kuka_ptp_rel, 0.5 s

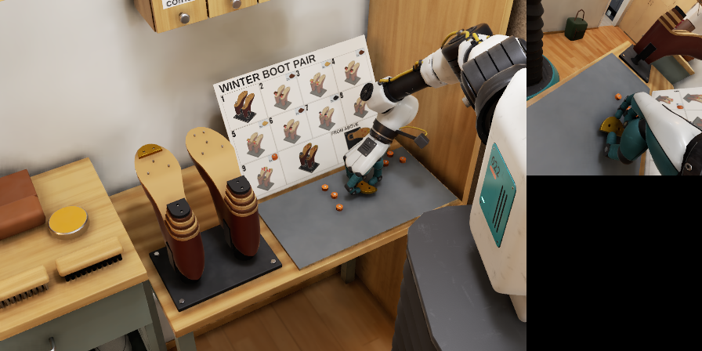R joints -35 61 55 141 -48 -111, 109 -588 759, 0 0 -100, 86 51 0, 16, tips 17 25 107, 17 68 108, 7 44 64, -10 43 57, -22 41 52. Torso joints 459. Base. Camera 368 581 1912, -1 -73 -68, -100 6 -4

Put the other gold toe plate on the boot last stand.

PTP_REL {A1 3.71, A2 1.00, A3 5.67, A4 -7.36, A5 4.78, A6 12.06}
GRIP(0.9)
SET_thumb({thumb_x 0.1, thumb_y 3.2, thumb_z -1.1})
SET_index({index_x 0.6, index_y -2.0, index_z -1.1})
SET_middle({middle_x 0.0, middle_y 0.9, middle_z -1.0})
